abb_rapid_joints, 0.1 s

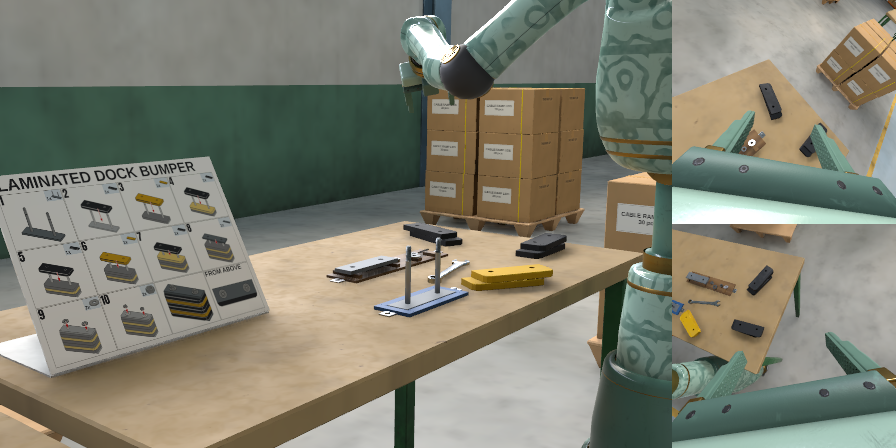R joints -40 83 38 99 -93 71 -61, 409 -483 415, 44 37 -82, 64 -77 0, 110. L joints 38 26 -37 93 -141 72 -26, 543 75 353, 43 -63 -65, -71 -68 20, 79. Torso joints 599. Base. Camera -655 1464 403, 72 -67 -17, -68 -74 0
T_ROB_R: MoveAbsJ [-40.0,83.0,37.6,99.1,-92.9,70.8,-61.1], vmax, fine, tool0;
T_ROB_R: g_MoveTo 110.0;
T_ROB_L: MoveAbsJ [38.0,25.6,-37.2,93.4,-141.1,72.2,-25.5], vmax, fine, tool0;
T_ROB_L: g_MoveTo 79.0;
Set_torso [599.1];
Set_base [0.0,0.0,0.0];

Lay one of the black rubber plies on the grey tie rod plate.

T_ROB_R: MoveAbsJ [-40.0,82.5,38.1,99.7,-93.7,71.3,-60.8], vmax, fine, tool0;
T_ROB_L: MoveAbsJ [37.8,25.9,-37.1,93.9,-141.1,72.2,-25.4], vmax, fine, tool0;
Set_base [12.8,-16.1,-0.3];
